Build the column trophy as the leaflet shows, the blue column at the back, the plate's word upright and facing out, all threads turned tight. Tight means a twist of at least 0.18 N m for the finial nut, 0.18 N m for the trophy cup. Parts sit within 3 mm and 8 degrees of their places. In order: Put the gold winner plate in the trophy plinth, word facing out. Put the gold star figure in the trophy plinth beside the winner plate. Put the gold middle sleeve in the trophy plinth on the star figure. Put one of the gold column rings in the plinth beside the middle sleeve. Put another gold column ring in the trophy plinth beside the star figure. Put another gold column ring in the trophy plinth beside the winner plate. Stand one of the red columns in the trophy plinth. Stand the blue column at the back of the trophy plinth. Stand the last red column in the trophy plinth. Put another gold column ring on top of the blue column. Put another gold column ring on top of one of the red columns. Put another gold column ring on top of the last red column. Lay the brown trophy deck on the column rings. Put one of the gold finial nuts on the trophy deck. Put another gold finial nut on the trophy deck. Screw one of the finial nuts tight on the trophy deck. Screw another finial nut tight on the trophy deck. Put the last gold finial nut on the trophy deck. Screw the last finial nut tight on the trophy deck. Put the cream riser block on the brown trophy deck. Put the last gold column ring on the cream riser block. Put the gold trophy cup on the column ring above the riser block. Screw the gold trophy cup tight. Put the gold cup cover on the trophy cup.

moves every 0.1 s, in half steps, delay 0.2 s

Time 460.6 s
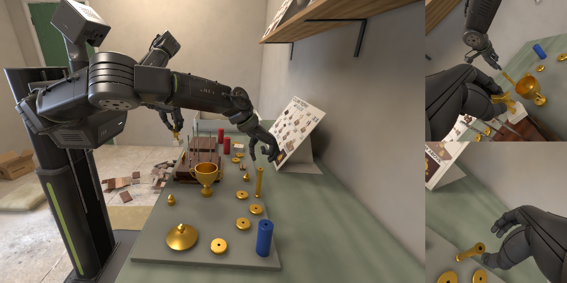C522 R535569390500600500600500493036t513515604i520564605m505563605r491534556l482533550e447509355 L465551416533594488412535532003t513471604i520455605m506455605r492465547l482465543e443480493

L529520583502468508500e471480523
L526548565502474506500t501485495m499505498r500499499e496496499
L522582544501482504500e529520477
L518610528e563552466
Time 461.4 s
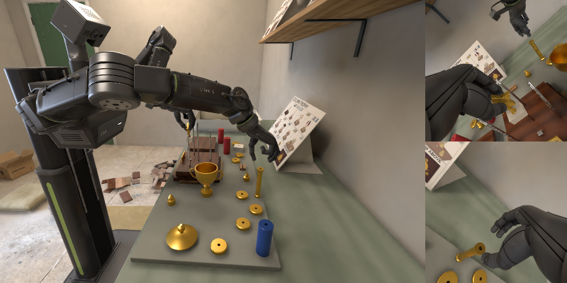C522 R535569390500600500600500493036t513515604i520564605m505563605r491534556l482533550e447509355 L473561437529596497404529507003t512471604i520454605m505454605r492464547l482465543e441478498

L496548501e527536478
hold
hold
hold
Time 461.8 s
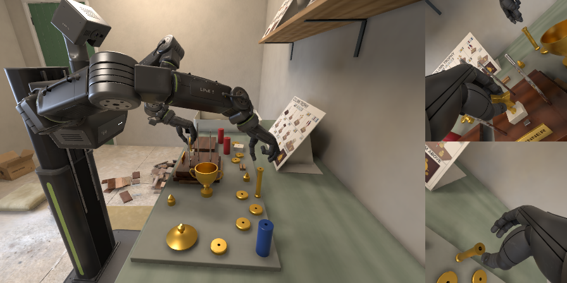C522 R535569390500600500600500493036t513515604i520564605m505563605r491534556l482533550e447509355 L473575437529596498404529507003t512471604i520454605m505454605r492464547l482465543e449487492

hold
L496504501501500504500
L494510500502500508500
L492514500503500510500
L492514500501500512500
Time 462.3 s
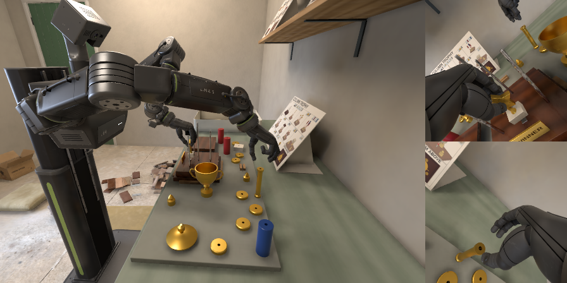C522 R535569390500600500600500493036t513515604i520564605m505563605r491534556l482533550e447509355 L473577437528596498404528507003t512471604i520454605m505454605r492464547l482465543e450488491

L496514501
L499510502t500486495m500506497
L501508504501502502500
L503506503
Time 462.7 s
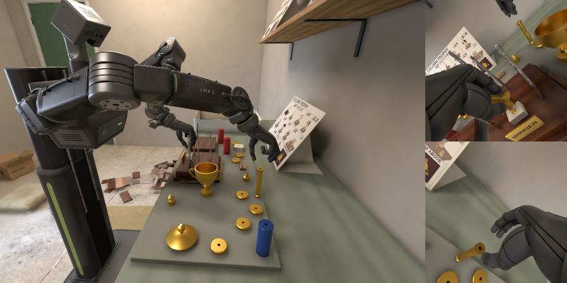C522 R535569390500600500600500493036t513515604i520564605m505563605r491534556l482533550e447509355 L472579437523597499403523507003t512471604i520454605m505454605r492464547l482465543e451489492

hold
L502504501
hold
L498504501
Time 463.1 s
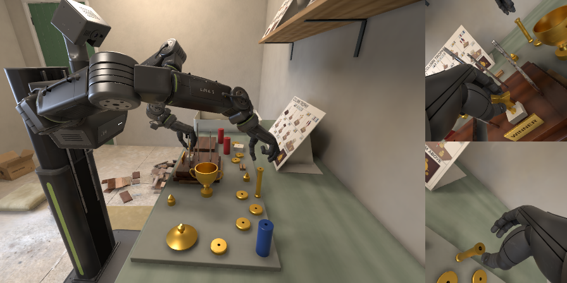C522 R535569390500600500600500493036t513515604i520564605m505563605r491534556l482533550e447509355 L473580437522598499403522508003t512471604i520455605m505454605r492464547l482465543e451490492

L498504501
L496504501
hold
hold
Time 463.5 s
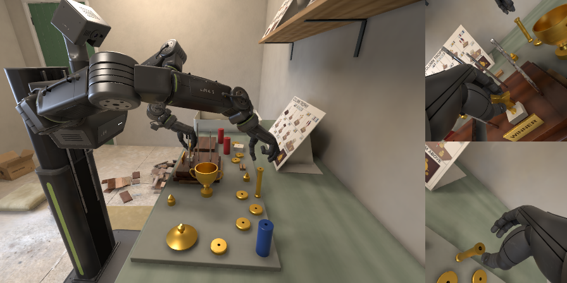C522 R535569390500600500600500493036t513515604i520564605m505563605r491534556l482533550e447509355 L473581437522598499403522508003t512471604i520455605m505454605r492464547l482465543e452490492

L498500501
hold
hold
hold
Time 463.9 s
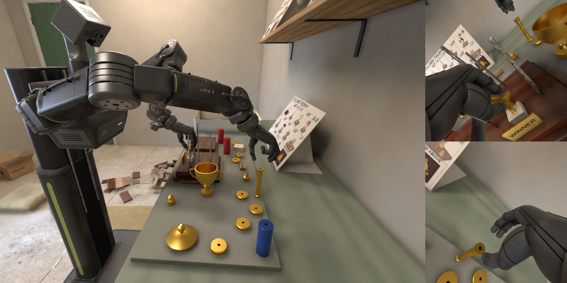C522 R535569390500600500600500493036t513515604i520564605m505563605r491534556l482533550e447509355 L473581437522598499403522508003t512471604i520455605m505454605r492464547l482465543e452490492

R496510501 L498502501t501485494i498507497
R496522501
R496540501 L498504501
R497552503 L498504501t501488496i499505498m500505498
R497552503 L496504501t500496499i500502499m500502499
